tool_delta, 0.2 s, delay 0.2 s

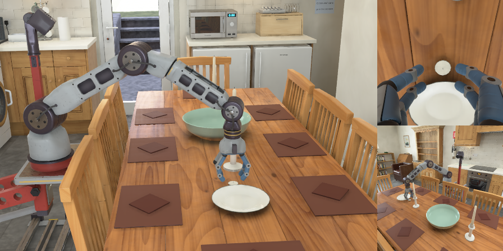R 146 690 1464, 0 100 0, 100 0 8, 56, tips 18 -36 146, 18 36 147, -18 36 147, -18 -36 147. Base. Camera 741, -1 32 95, 100 2 0

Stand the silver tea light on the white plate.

R508505517500500499492t500505500i500495500m500495500r500505500 B500500500
